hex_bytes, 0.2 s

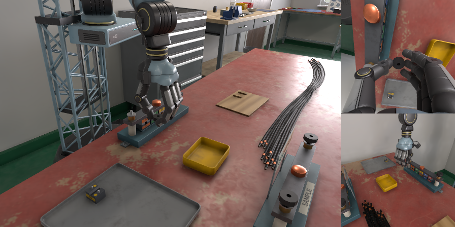R -30 370 694, 2 100 -1, 91 -2 -40, 27, tips 0 -25 176, 30 19 177, 0 25 179, -30 18 177. Camera 477, 1 47 88, 100 -3 0

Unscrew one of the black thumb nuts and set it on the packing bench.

82D87E89C80B7DBC9CED08007EE7FD800800800800800800800800800
